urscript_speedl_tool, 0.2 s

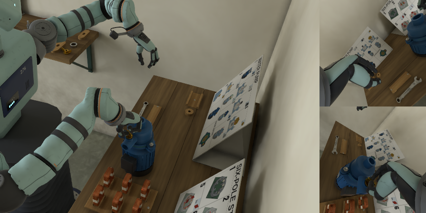R -37 723 669, 0 100 -1, 87 0 49, 0, tips 14 31 90, 16 46 91, 6 37 59. L 2 670 978, 0 100 1, -93 0 36, 16, tips 13 -25 105, 18 -53 105, 3 -54 105. Base. Camera 938, 5 67 74, 100 -8 0

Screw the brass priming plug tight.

speedl(in_tool([-0.001, -0.002, 0.000, 0.03, 0.00, 1.98]), a=5) # right
rq_move(255) # right
set_thumb([0.000, 0.000, 0.000]) # right
set_index([0.000, 0.000, 0.000]) # right
set_middle([0.000, 0.000, -0.007]) # right
speedl(in_tool([-0.002, 0.001, 0.000, 0.00, 0.00, 0.00]), a=5) # left
rq_move(205) # left
set_thumb([0.000, 0.000, 0.000]) # left
set_index([0.000, 0.000, 0.000]) # left
set_middle([0.000, 0.000, 0.000]) # left
set_base([0.000, 0.000, 0.00])
